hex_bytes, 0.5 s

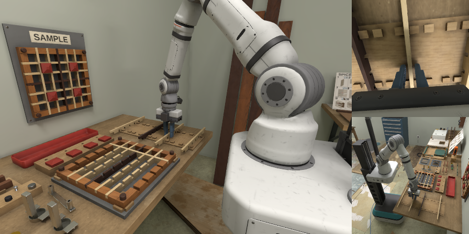R -29 343 788, 0 100 0, 89 0 -46, 19. Base. Camera 361, 0 31 95, 100 -1 0

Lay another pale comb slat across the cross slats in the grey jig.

803800809800800800FFF800800800
